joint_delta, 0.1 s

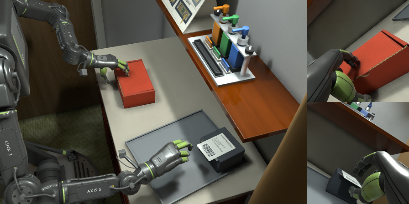R joints -2 45 -7 83 -1 20 47, 547 -389 906, 80 22 -56, 54 12 83, 30, tips 15 24 124, 24 69 126, 7 70 125, -10 40 66, -22 39 59. L joints 43 37 -86 125 -13 -86 87, 420 82 871, 35 -1 -94, -94 2 -35, 75, tips 15 -2 124, 24 -91 126, 7 -92 125, -10 -41 66, -22 -39 60. Torso joints 464. Base. Camera 262 -930 1781, 21 66 -72, 96 -29 1

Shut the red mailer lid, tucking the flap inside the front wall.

R590420494344480605451501t500500500i500500500m500499501r500500500l500500500 L498501499494507506501498t500500500i500500499m500504500r500500499l500500499 B500500500
